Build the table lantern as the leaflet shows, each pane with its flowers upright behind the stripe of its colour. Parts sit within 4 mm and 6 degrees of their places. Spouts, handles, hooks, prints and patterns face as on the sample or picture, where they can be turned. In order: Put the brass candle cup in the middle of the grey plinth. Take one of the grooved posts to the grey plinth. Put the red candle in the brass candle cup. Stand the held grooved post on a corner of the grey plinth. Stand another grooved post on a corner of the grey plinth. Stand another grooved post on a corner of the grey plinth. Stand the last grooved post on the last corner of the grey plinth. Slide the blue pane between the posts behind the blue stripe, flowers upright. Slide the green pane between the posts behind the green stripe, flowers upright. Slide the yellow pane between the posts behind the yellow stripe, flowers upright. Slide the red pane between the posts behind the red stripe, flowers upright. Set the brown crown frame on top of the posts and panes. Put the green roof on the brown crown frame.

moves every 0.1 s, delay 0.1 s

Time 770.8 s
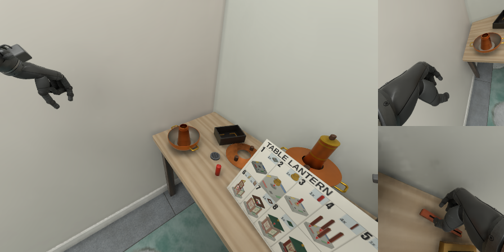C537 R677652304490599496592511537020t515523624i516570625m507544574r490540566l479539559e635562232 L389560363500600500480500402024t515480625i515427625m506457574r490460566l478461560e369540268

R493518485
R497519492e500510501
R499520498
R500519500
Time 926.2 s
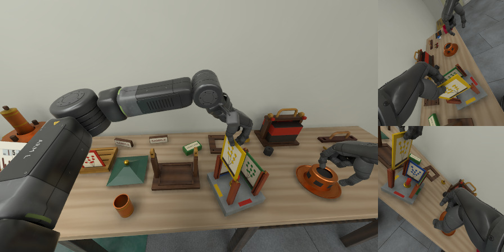C537 R601591311500600499477501597026t515519624i515575625m506543574r490540566l479539559e635559218 L536585336503600501404503472000t514461624i523446625m506446625r490457556l478459551e434549325

hold
hold
L498503500
L498508500
L498516499
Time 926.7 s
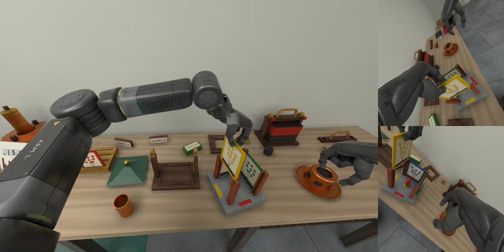C537 R601591311500600499477501597026t515519624i515575625m506543574r490540566l479539559e635559218 L536586336503600501404503472000t514461624i523446625m506446625r490457556l478459551e434550325

L499522499
L499530500e500514501
Re500498498 L499535500e499515501
L498540500
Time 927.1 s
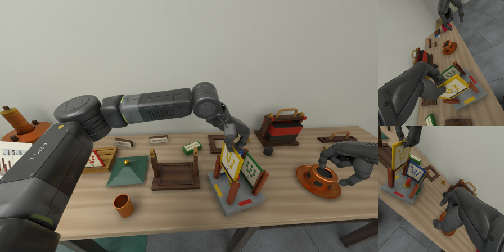C537 R601591311501600499477501597026t515519624i515575625m506543574r490540566l479539559e635559218 L536594336503600501404503472000t514461624i523446625m506446625r490457556l478459551e433554325

L498541500
L498544500
L499541500
L499534500
